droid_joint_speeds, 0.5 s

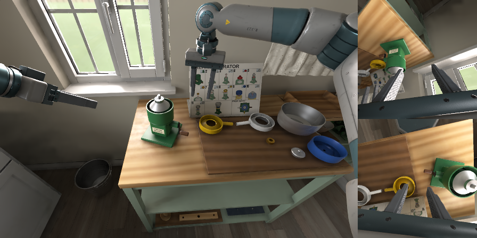R joints 111 31 -98 90 -72 92 -99, 638 -159 258, 0 1 -100, 39 92 1, 53. L joints 121 70 -102 132 84 -58 37, 568 255 306, 60 -37 -71, 52 85 0, 80. Torso joints 697. Base. Camera 139 -9 579, 74 -9 -67, -12 -99 0

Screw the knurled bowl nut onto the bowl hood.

[-0.09, 0.47, -0.11, 0.28, -0.16, -0.10, -0.13, 0.59, 0.00, 0.00, 0.00, 0.00, 0.00, 0.00, 0.00, 0.38, 0.000, 0.000, 0.000, 0.000]
